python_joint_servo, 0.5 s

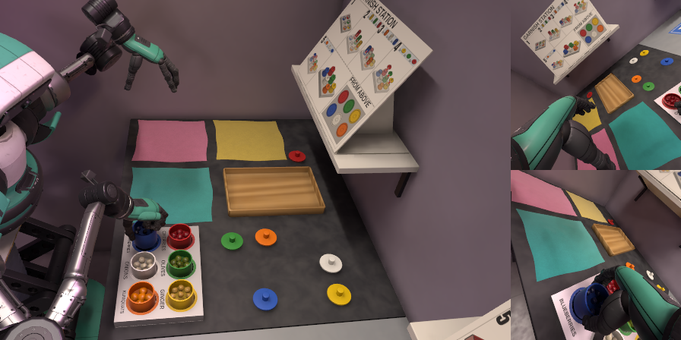R joints 81 52 -72 140 -128 76 -128, 400 -40 851, 0 0 -100, 82 57 0, 53, tips 15 12 124, 24 80 125, 6 80 125, -10 43 56, -22 42 51. L joints 114 57 -46 121 87 -115 59, 417 202 1138, 0 1 -100, -100 -1 0, 96, tips 15 12 123, 21 -106 124, 4 -106 125, -13 -107 122, -28 -104 102. Torso joints 157. Base. Camera 522 -800 1694, 15 76 -64, 99 -12 10
right.servo_j([1.409, 0.902, -1.265, 2.447, -2.240, 1.330, -2.243])
right.gripper.move(0.053)
right.move_thumb(0.015, 0.012, 0.124)
right.move_index(0.024, 0.080, 0.125)
right.move_middle(0.006, 0.080, 0.125)
right.move_ring(-0.010, 0.043, 0.056)
right.move_little(-0.022, 0.042, 0.051)
left.servo_j([1.981, 0.991, -0.806, 2.120, 1.524, -2.013, 1.022])
left.gripper.move(0.096)
left.move_thumb(0.015, 0.012, 0.123)
left.move_index(0.021, -0.106, 0.124)
left.move_middle(0.004, -0.106, 0.125)
left.move_ring(-0.013, -0.107, 0.122)
left.move_little(-0.028, -0.104, 0.102)
torso.move(0.157)
base.move(0.000, 0.000, 0.000)

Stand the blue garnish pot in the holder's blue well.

right.servo_j([1.373, 0.908, -1.298, 2.443, -2.301, 1.301, -2.239])
right.gripper.move(0.038)
right.move_thumb(0.016, 0.027, 0.123)
right.move_index(0.024, 0.073, 0.125)
right.move_middle(0.006, 0.073, 0.123)
